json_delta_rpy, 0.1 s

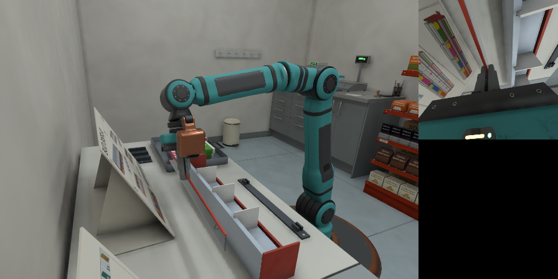R 738 -134 123, 14 33 -94, -92 38 0, 4. Base. Camera 1144 365 455, -67 -67 -33, -72 70 3

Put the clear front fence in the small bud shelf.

{"arm": {"position": {"x": -18.7, "y": 11.4, "z": 5.4}, "grip": 0.00}}
